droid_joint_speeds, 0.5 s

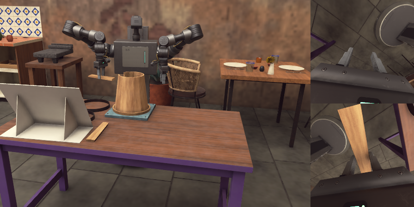R joints 128 35 -110 132 -71 24 -60, 405 -225 863, 0 0 -100, 91 -42 0, 39. L joints 127 35 -114 134 -69 21 -70, 401 231 842, 0 0 -100, -97 -25 0, 54. Torso joints 519. Base. Camera 2476 249 1380, -94 -3 -33, -4 100 2

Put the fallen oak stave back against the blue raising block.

[0.00, 0.00, -0.01, 0.00, 0.01, -0.01, 0.00, 0.73, 0.00, 0.00, 0.00, 0.00, 0.00, 0.00, 0.00, 0.51, 0.087, 0.000, 0.000, 0.000]
